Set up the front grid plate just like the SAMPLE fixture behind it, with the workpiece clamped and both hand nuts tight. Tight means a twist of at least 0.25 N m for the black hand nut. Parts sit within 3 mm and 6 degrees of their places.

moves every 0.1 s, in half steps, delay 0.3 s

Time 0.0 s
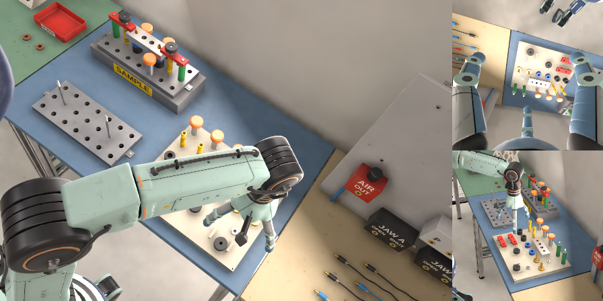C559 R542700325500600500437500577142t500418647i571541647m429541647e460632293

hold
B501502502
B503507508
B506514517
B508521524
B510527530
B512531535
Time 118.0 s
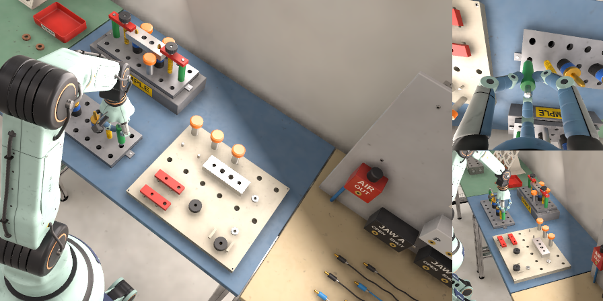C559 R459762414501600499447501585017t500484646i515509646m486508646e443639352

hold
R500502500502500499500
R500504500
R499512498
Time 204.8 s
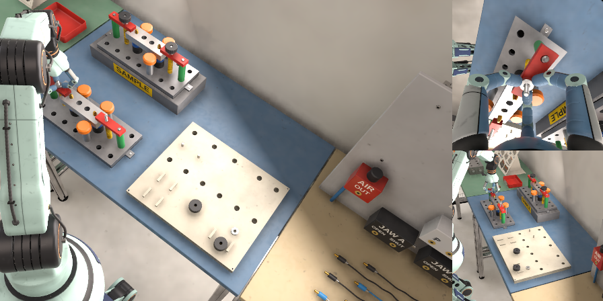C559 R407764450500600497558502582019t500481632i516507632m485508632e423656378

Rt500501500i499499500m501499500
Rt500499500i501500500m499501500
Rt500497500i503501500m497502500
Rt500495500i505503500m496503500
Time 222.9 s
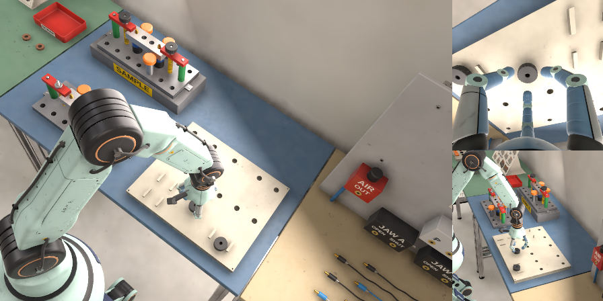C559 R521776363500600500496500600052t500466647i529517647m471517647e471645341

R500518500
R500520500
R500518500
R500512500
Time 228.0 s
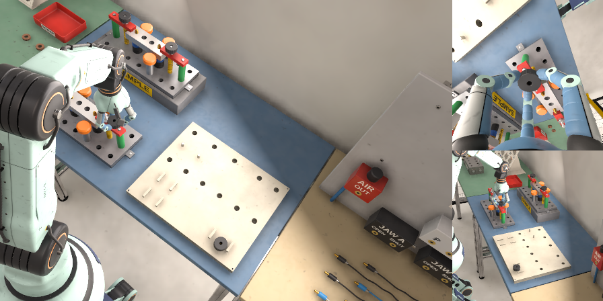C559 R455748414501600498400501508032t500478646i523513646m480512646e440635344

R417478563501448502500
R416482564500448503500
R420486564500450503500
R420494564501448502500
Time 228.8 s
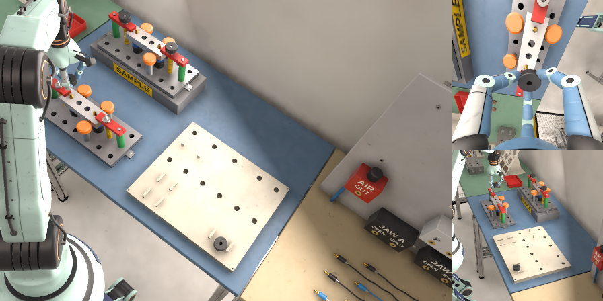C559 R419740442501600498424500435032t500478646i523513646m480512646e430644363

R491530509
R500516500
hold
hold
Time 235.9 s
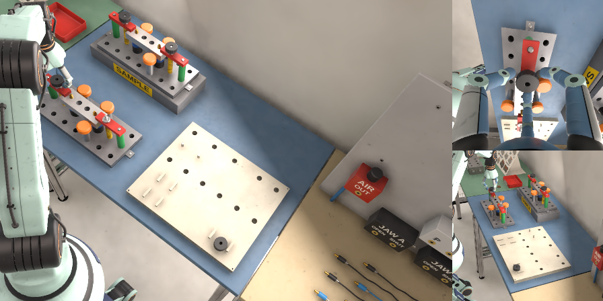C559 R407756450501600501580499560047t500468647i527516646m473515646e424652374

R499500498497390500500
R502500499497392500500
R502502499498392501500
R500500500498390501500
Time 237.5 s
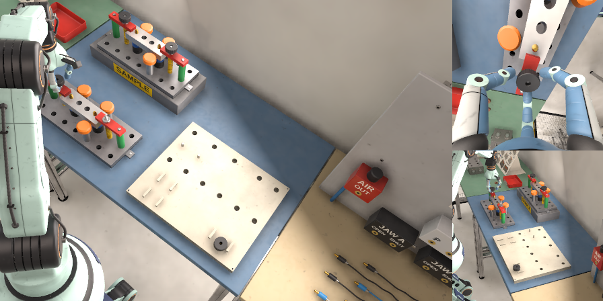C559 R407756450500600500430500428047t500468647i527516646m473515646e424652374

R500500500500434500500
R500500500500464500500
hold
hold
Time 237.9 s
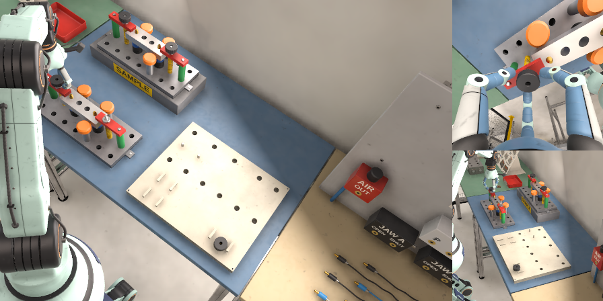C559 R407756450500600500496500400047t500468647i527516646m473515646e424652374

R500500500500500500500t500505500i496498500m504498500
hold
Rt500505500i496498500
Rt500505500i496498500m504498500
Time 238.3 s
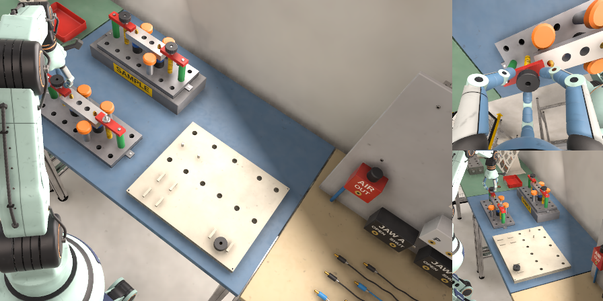C559 R407756450500600500506500400047t500468647i527516646m473515646e424652374

Rt500505500i496497500
Rt500505500i501500500m499500500
Rt500504498i494496497m506497498
R500502500t500512495i483490492m516491493
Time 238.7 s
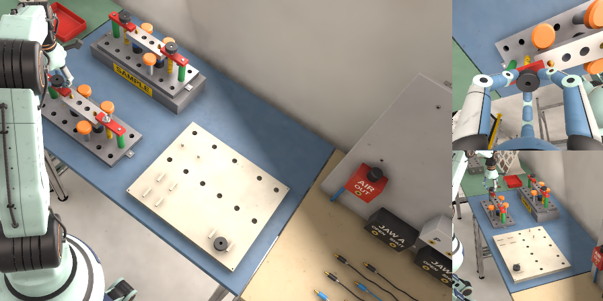C559 R407756450500600500506500400036t500476647i523514647m477513647e424652374

Rt500519490i474485485m525485486
Rt500520490i473485485m526485485
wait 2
R500500500500506500500
R500500500500532500500
R500500500500564500500
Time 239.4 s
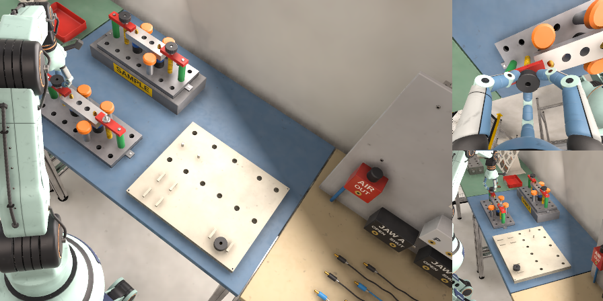C559 R407756450500600500506500400032t500478646i521513646m479513646e424652374

R500500500500590500500
R500500500500602500500
R500500500500610500500
R500500500500610500500
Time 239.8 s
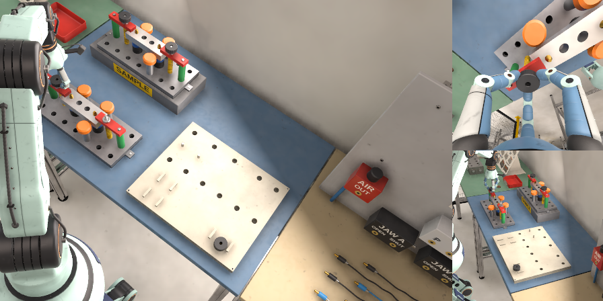C559 R407756450500600500474500403032t500478646i522513646m479513646e424652374

R500500500500612500500
R498500501500612500500
R498500501500612500500
R498500501500612500500
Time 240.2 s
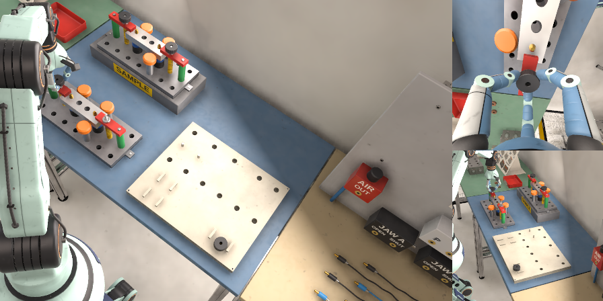C559 R407756450500600500412500453032t500478646i522512646m479513646e424652374

R500500503500612500500
R500500503500610500500i473487485m524484485
R501500502500610500500
R501500502500612500500
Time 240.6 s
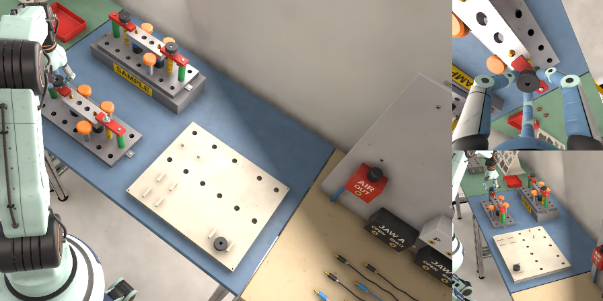C559 R407756450500600500406500534032t500477646i522512646m480513646e424652374

R501500502500610500500
R501500502500612500500
R501500502500610500500
R501500502500612500500
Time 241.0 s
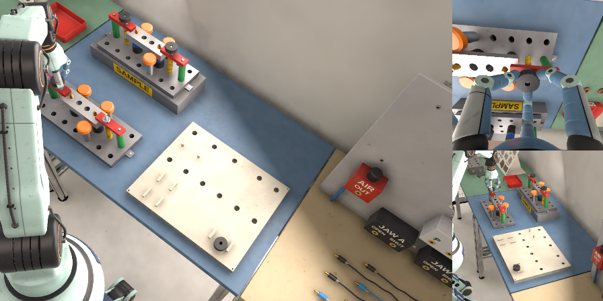C559 R407756450500600500452500588032t500477646i522512646m479512646e424652374

R501500502500610500500
R501500502502610499500
R501500502502610499500
R501500502500612500500
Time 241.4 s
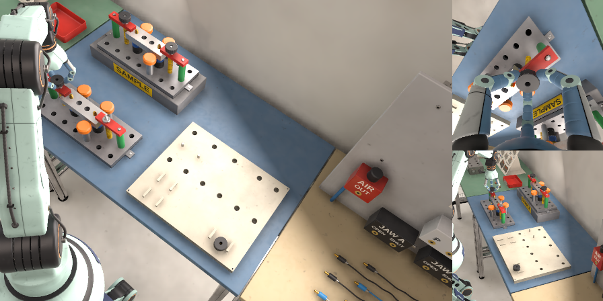C559 R407756450500600499543501590032t500477646i522512646m479512646e424652375

R501500502500610500500
R501500502500610500500
R503500500500610500500
R503500500500610500500
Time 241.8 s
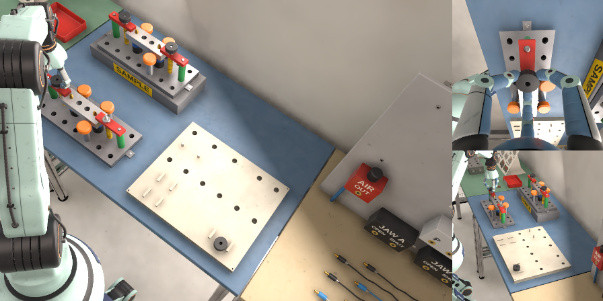C559 R407756450500600500592500539032t500477646i521512646m479512646e424652375

R500500500500610500500t500521490i475487486
R500500500500610500500
R500500500499588498500
R500500500499564498500
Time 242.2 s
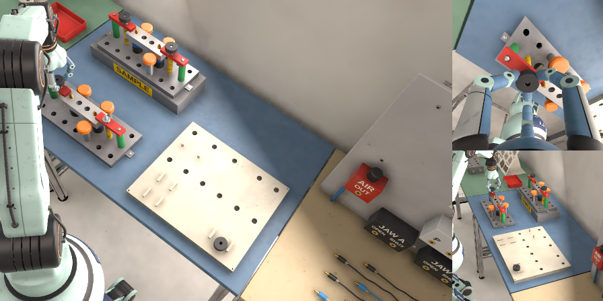C559 R407756450499600500586500449032t500477646i521512646m479512646e424652375

R500500500500536500500t500518491i478488488m521486488
R500500500500512500500t500514494i482491492m517489492
Rm517489491
R500500500
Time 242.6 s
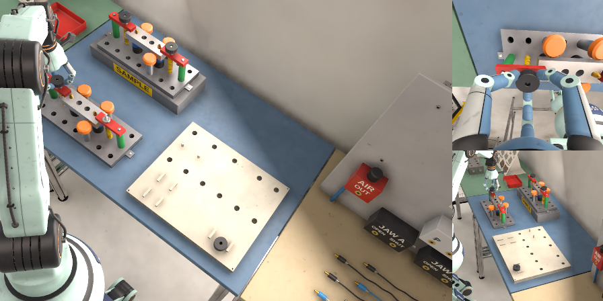C559 R407756450500600499543500410032t500477646i521513646m479512646e424652375

Rt500511496i486493494m513491494
Rt500504498i495497498m505497498
Rt500499500i501500500m499500500
Rt500497500i503502500m498501500
Rt500495500i504502500m496502500
Rt500493500i505503500m495503500
Rt500495500i503502500
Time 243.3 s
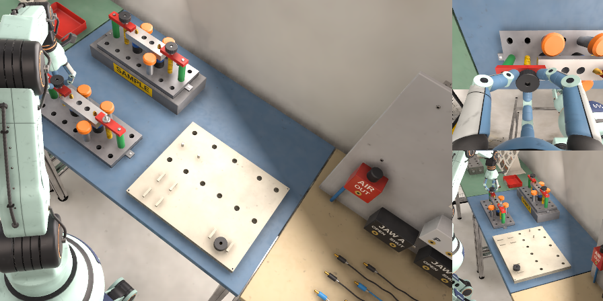C559 R407756450500600499541500409036t500475646i523513646m477513646e424652375

Rm498501500
R500500500500496500500
R500500500500468500500
R500500500500436500500
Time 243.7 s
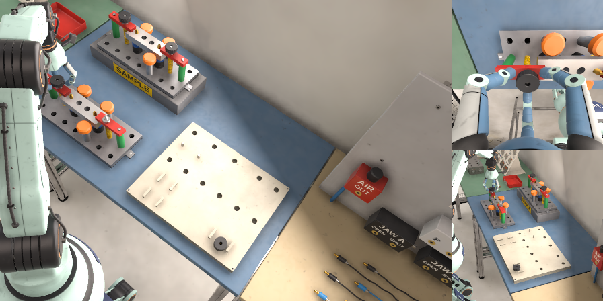C559 R407756450500600499541500409047t500468646i527516646m472516646e424652375

R500500500500412500500
R500500500500398500500
R500500500500394500500
R500500500501388502500
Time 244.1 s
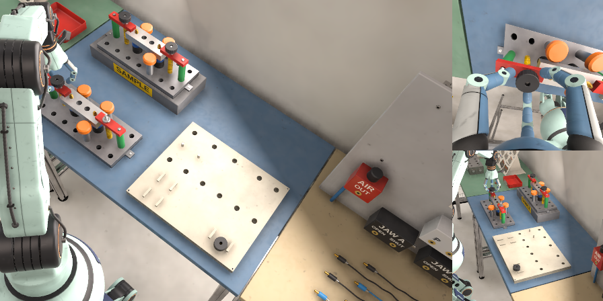C559 R407756450500600499562500421048t500468646i527516646m472516646e424652375

R500500500501388502500
R502500499500390500500
R500500500500388500500
R500500500500390500500
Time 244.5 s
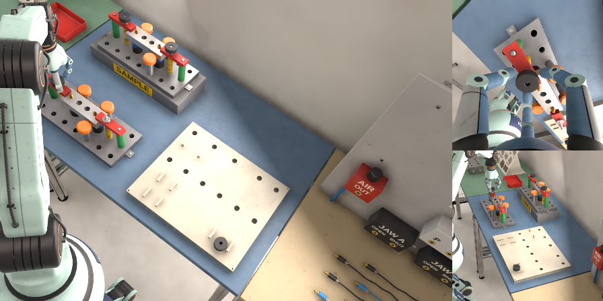C559 R407756450500600500600500499048t500468646i527516646m472516646e424652375

R500500500500392500500
R500498500500390500500
R500500500500392500500
R500500500500392500500
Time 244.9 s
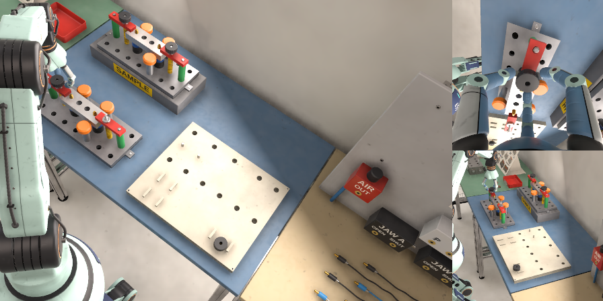C559 R407756450500600500568500574048t500468646i527516646m472516646e424652374

R500500500500392500500
R500500500500388500500
R500500500500388500500
R500500500499392498500
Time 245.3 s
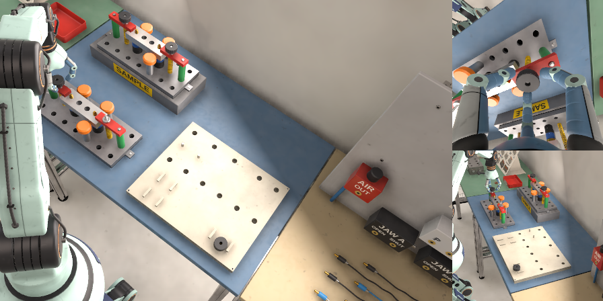C559 R407756450500600500493500600048t500468646i527516646m472516646e424652374

R500500500499390498500
R500500500500390500500
R500500500500390500500
R500500500500392500500
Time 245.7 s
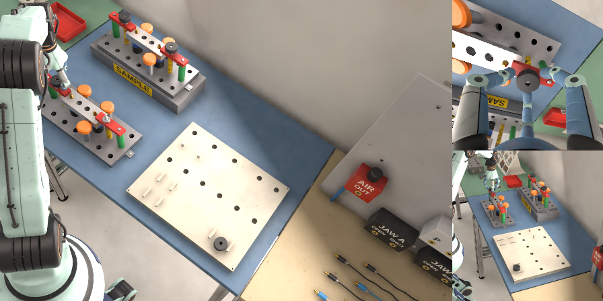C559 R407756450500600500421500562048t500468646i527516646m472515646e424652374

R499500498500390500500
R500500500500390500500
R500500500500388500500
R502500499500390500500
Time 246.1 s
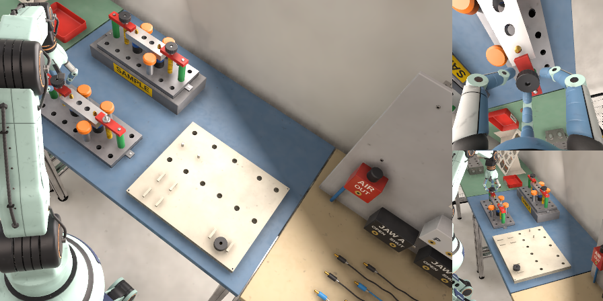C559 R407756450500600500401500485048t500468646i527516646m472515646e424652374

R502500499500388500500
R500500500500392500500
R500500500500412500500
R500500500500434500500
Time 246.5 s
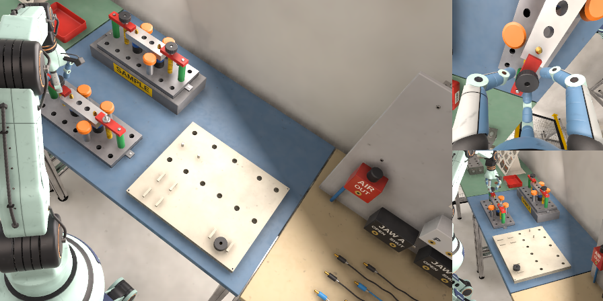C559 R407756449500600500446500416048t500468646i527516646m472515646e424652374

R500500500500464500500
R500500500500488500500
hold
hold
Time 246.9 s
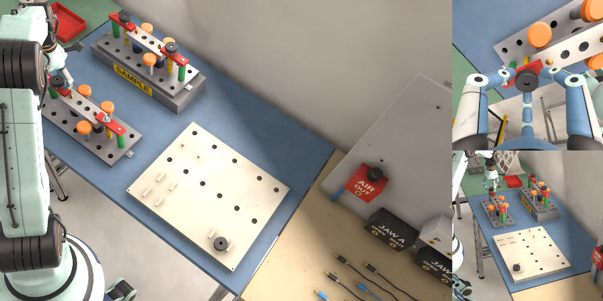C559 R407756449500600500501500400048t500468646i527516646m472516646e424652374

Rt500504500i496497500m504498500
hold
Rt500504500m504498500
Rt500504500i496498500m504498500
Rt500499500i496498500m504498500
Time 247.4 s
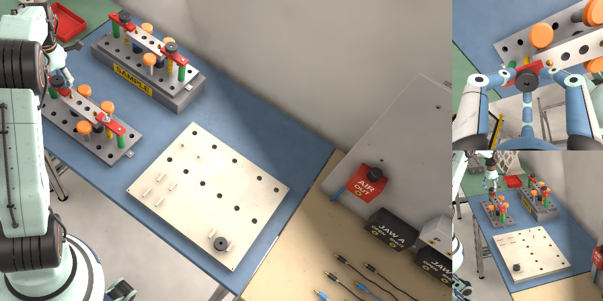C559 R407756449500600500504500400046t500469646i527516646m473515646e424652374

Rt500499500i496498500m504498500
Ri496498500m500501500
R500500500t500505499i495497498m506497498
R500500500500516500500t500513496i486492493m516491493
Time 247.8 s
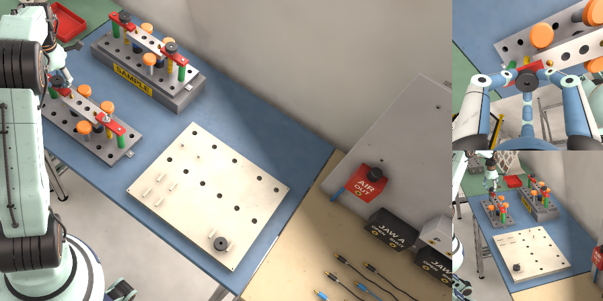C559 R407756449500600500503500400037t500471647i521512647m477513647e424652374

R500500500500548500500t500513495i485491492m517491492
R500500500500578500500t500514495i483491491m518490491
R500500500500596500500t500515494i481491490m518489490
R500500500500606500500i480490489m519488489
R500500500500610500500t500517492i477489487m522486487
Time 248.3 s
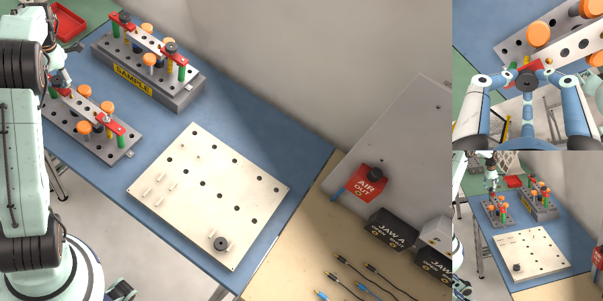C559 R407756449500600500494500400033t500473646i520511646m479512647e424652374

R502500499500612500500t500519491i475487485m524485485
R502500499500608500500t500520491i474487485m525485485
R502498499500610500500
R502498499500610500500
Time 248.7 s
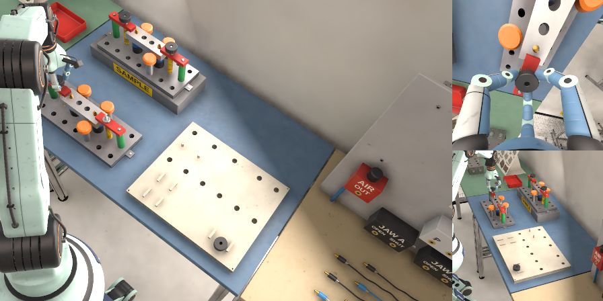C559 R407756449500600500421500438032t500474646i520511646m479512646e424652374

R502500499500610500500
R502498499500610500500
R502498499500608500500
R502500499498610501500
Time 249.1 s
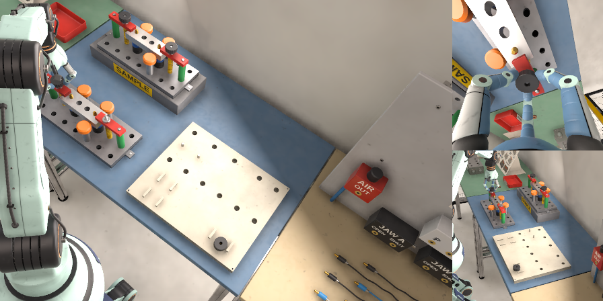C559 R407756450500600500401500515032t500475646i520511646m479513646e424652374

R502498499498612501500
R502498499499610498500
R502500499499612498500
R503500498500610500500
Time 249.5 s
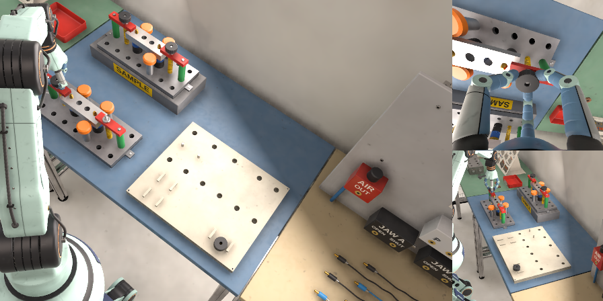C559 R407756450500600500445500583032t500475646i520511646m479513646e424652374

R503498498500610500500
R500498497500612500500
R500500497500612500500
R500500497500612500500i473487484
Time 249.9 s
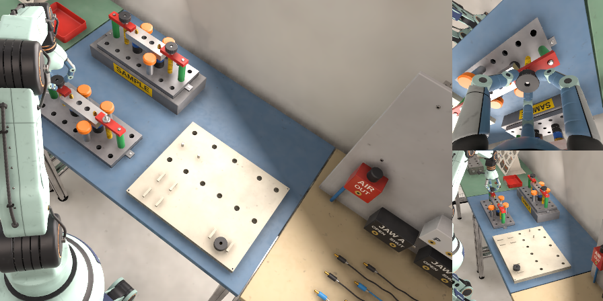C559 R407756450500600500523500597032t500475646i520511646m480513646e424652374

R500498497500608500500
R500498497500608500500
R500500497500610500500
R500500497500612500500
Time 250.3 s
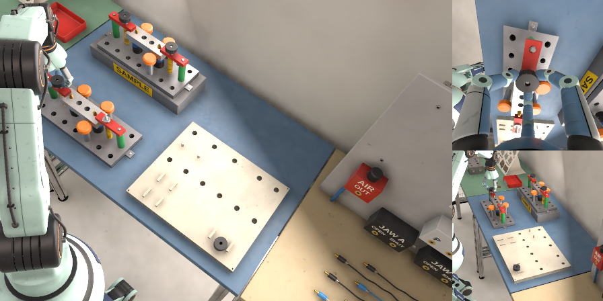C559 R407756450500600500588500548032t500475646i520511646m480513646e424652374

R500498497498612501500
R500498497498612501500
R500500497500600500500
R500500497500578500500
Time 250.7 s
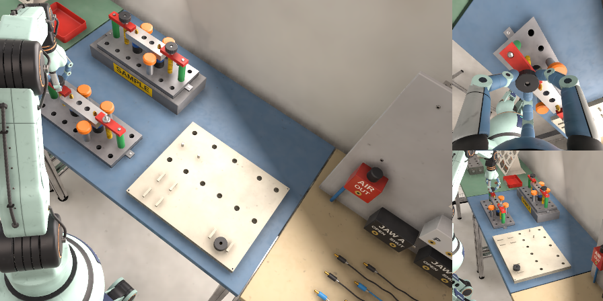C559 R407756450500600500595500469032t500475646i520511646m480513646e424652374

R499498498500552500500
hold
R499498498500506500500
Rt500517493i476490487m523487487
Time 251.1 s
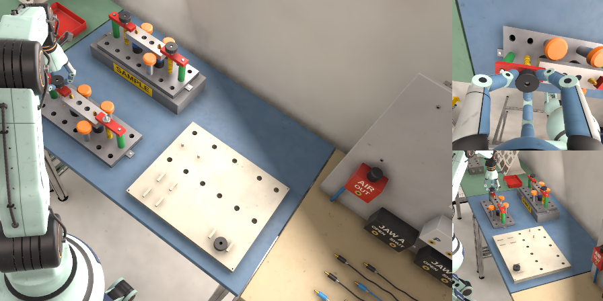C559 R407756450500600500550500413032t500475646i520511646m479512646e424652374

Rt500518492i474489485m524486486
Rt500510496i486494494m513492494
Rt500501500i500499500m501500500
Rt500498500i502501500m498501500
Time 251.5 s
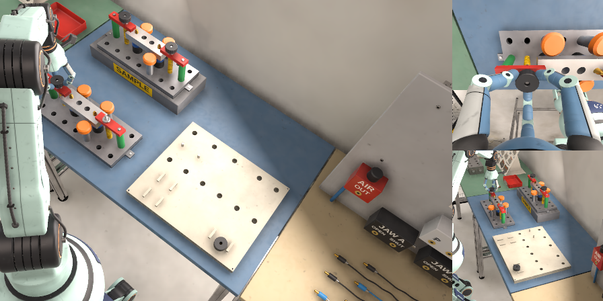C559 R407756450500600500541500409033t500474646i520512646m479512646e424652374

Rt500496500i503502500m497502500
Rt500496500i503502500m496502500
Rt500497500
Rt500499500i503502500m497501500
Ri503502500m498501500
R500502500500482500500
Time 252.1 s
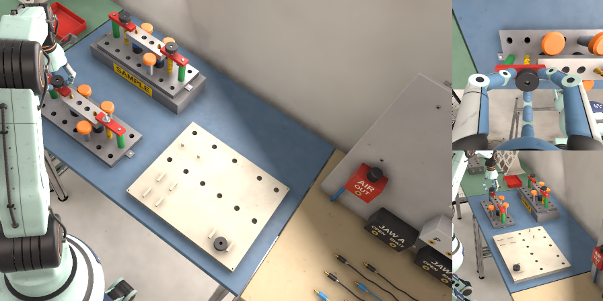C559 R407756449500600500541500409042t500470646i524513647m475515647e424652374

R500500500500452500500
R500500500500422500500t500499500
R500500500500404500500
R500500500500394500500
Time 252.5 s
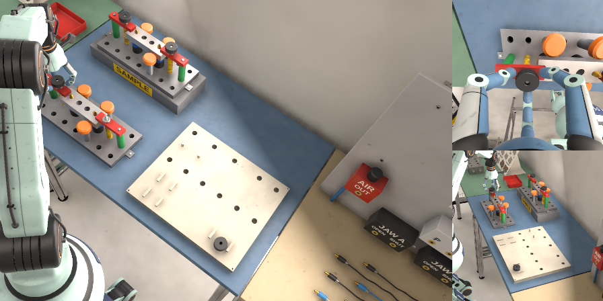C559 R407756449500600500550500413046t500469646i527515647m473516647e424652374

R501500502500392500500
R501500502500390500500
R500500500500390500500
R500500500500390500500
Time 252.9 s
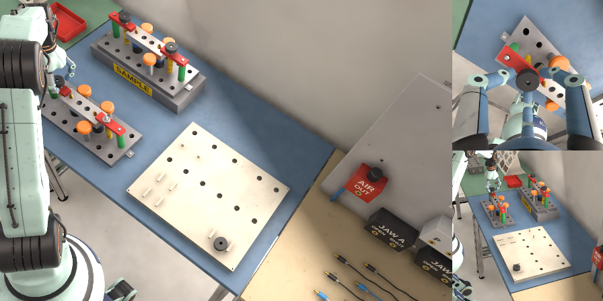C559 R407756449500600500595500469047t500468646i527515647m473516647e424652374

R500500500500390500500
R500500500500390500500
R500500500500390500500
R500500500500392500500
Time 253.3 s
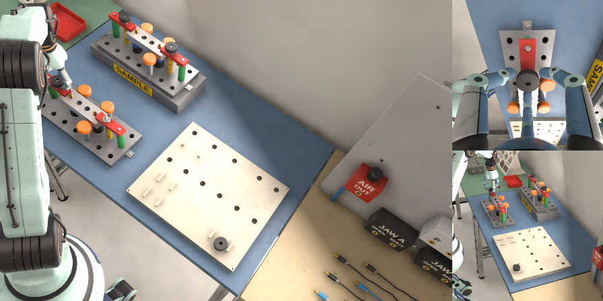C559 R407756450500600500587500549047t500468646i527515647m473516647e424652374

R500500500500390500500
R500500500500388500500
R500500500499392498500
R500500500499390498500
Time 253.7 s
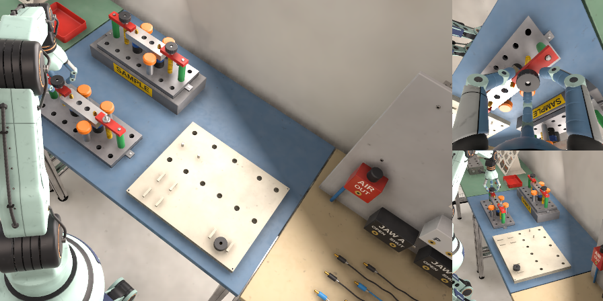C559 R407756450500600500522500597047t500468646i527515647m473516647e424652374

R498500501498390501500
R500500500498390501500
R500500500500390500500
R500500500500392500500
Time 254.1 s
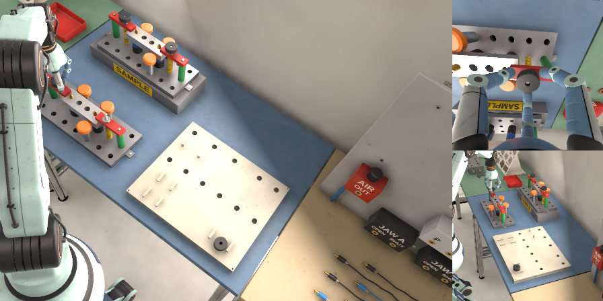C559 R407756450500600500444500583047t500468646i527515647m473516647e424652374

R500500500500388500500
R500500500500388500500
R500500500500392500500
R500500500500392500500
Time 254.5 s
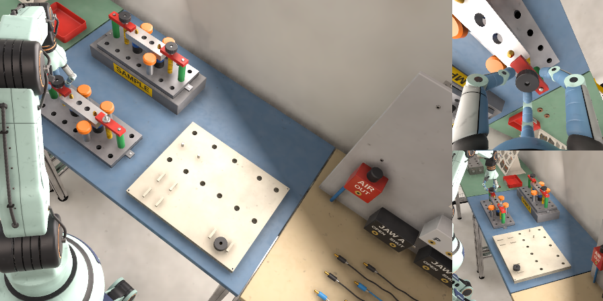C559 R407756450500600499401500514047t500468646i527515647m473516647e424652375

R500500500500390500500
R500500500500392500500
R498500501500388500500
R498500501500400500500
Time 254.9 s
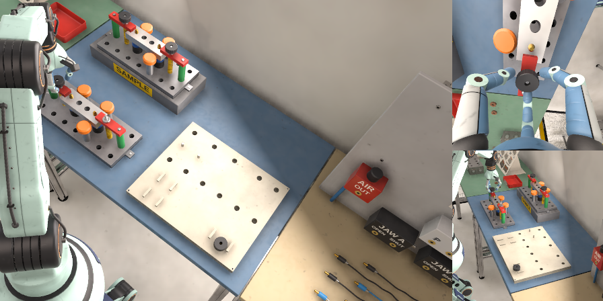C559 R407756450500600499422500437047t500468646i527515647m473516647e424652375

R500500500501422502500
R502500499501450502500
R502500499500476500500
hold
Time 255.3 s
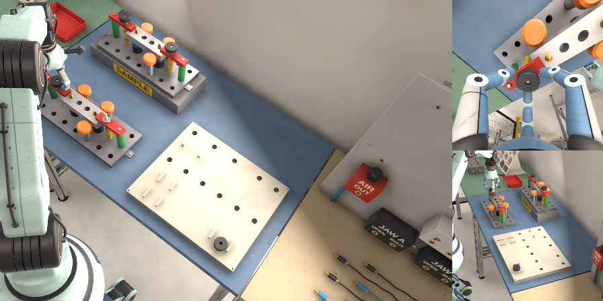C559 R407756450500600500488500401047t500468646i527515647m473516647e424652375

hold
Rt500504500i496498500m504497500
hold
Rt500504500i496498500m504498500
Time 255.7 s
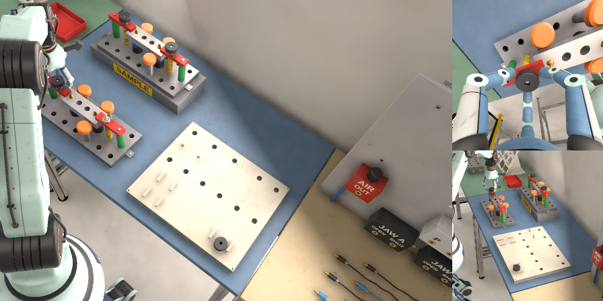C559 R407756450500600500505500400047t500468646i527515647m473516647e424652374

Rt500504500i496498500m505498500
Rt500504500i496497500m505498500
Rt500504500i499500500m505497500
Rt500503499i494497498m505497498
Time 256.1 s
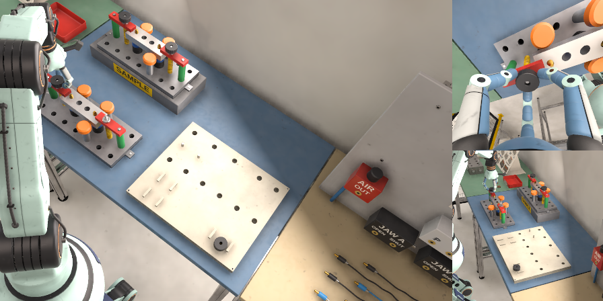C559 R407756450500600500504500400037t500473646i523513647m477513647e424652374

Rt500511495i484491492m515491492
R500502500500506500500t500519491i475485485m524486485
R500500500500532500500t500521490i473484484m526485483
R500500500500562500500m525485484
R501500502500588500500
R501498502500604500500m524484485
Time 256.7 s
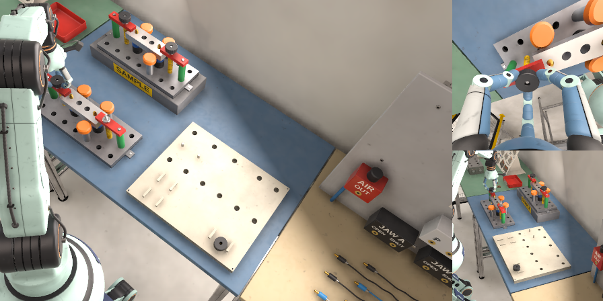C559 R407756450500600500503500400032t500476646i521512646m480512646e424652375

R500498500500610500500i474485485
R500500500500610500500
R500500500500612500500
R500498500500612500500
